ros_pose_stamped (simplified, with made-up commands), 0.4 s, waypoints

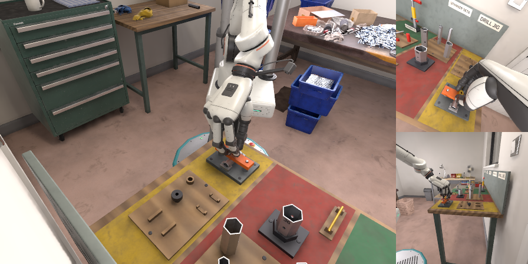R 570 28 73, 13 18 -97, 83 -56 1, 10, tips 21 49 176, 33 78 178, 8 83 178, -14 61 80, -31 59 72. Base. Camera 1096 -1 556, -76 -12 -64, -17 99 2
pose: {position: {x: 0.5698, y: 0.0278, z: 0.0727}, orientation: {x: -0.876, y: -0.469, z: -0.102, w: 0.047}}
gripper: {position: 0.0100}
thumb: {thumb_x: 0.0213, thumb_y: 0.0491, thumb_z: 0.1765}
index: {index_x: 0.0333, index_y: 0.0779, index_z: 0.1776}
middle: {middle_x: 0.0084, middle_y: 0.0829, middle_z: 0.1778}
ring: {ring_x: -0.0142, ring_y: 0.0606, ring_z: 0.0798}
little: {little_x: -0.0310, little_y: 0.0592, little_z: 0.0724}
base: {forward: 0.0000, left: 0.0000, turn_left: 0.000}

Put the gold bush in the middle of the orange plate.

pose: {position: {x: 0.5648, y: 0.0273, z: 0.0692}, orientation: {x: -0.875, y: -0.465, z: -0.119, w: 0.053}}
gripper: {position: 0.0000}
thumb: {thumb_x: 0.0222, thumb_y: 0.0583, thumb_z: 0.1735}
index: {index_x: 0.0327, index_y: 0.0747, index_z: 0.1766}
middle: {middle_x: 0.0084, middle_y: 0.0769, middle_z: 0.1758}
ring: {ring_x: -0.0148, ring_y: 0.0604, ring_z: 0.0800}
little: {little_x: -0.0303, little_y: 0.0586, little_z: 0.0732}
base: {forward: 0.0000, left: 0.0001, turn_left: 0.000}
